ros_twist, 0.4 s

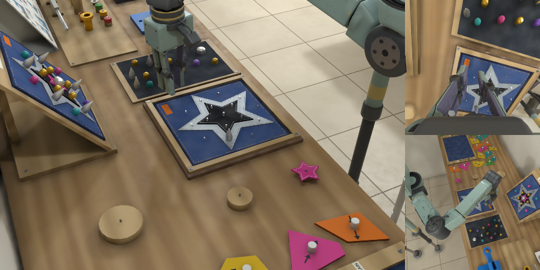R 656 -186 77, 0 1 -100, -97 -24 0, 22. Base. Camera 979 637 681, -32 -69 -65, -90 44 -2

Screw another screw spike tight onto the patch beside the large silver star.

twist: {linear: {x: 0.074, y: -0.209, z: -0.024}, angular: {x: 0.01, y: -0.01, z: 1.09}}
gripper: {position: 0.022}
cmd_vel: {linear: {x: 0.000, y: 0.000}, angular: {z: 0.000}}
